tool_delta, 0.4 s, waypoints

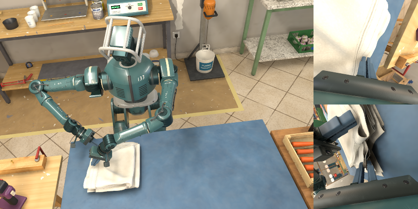R -396 1234 885, 76 57 -30, -54 82 20, 10. L -421 1232 774, -57 82 -7, -81 -57 -9, 2. Base. Camera 1289, -4 72 70, 100 6 0

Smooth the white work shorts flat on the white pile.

R500506500499500500495 L500499501501500500504 B500500500
